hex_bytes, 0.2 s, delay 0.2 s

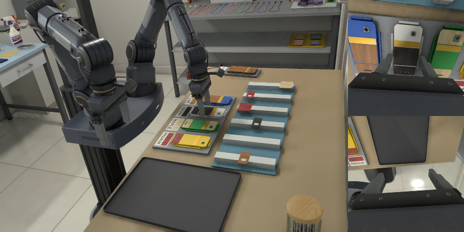R -232 485 804, 0 100 0, -38 0 -92, 110. L 33 673 1209, 7 100 -3, -38 0 -93, 67. Base. Camera 712, -7 50 86, 99 14 0

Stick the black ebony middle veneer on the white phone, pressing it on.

8008008008008008000008038057FB8067F07FD637800800800
